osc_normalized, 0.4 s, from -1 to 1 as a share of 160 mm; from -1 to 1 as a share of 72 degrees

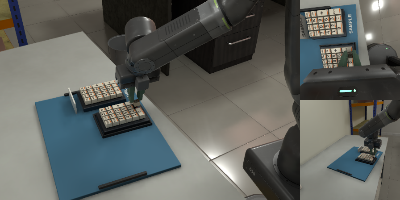R 448 -300 72, 1 -26 -97, -100 -3 0, 15. Base. Camera 697 492 685, -28 -75 -60, -94 35 -1

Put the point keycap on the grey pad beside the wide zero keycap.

[-0.002, 0.001, -0.067, 0.000, 0.000, 0.000, 0.79, 0.000, 0.000, 0.000]
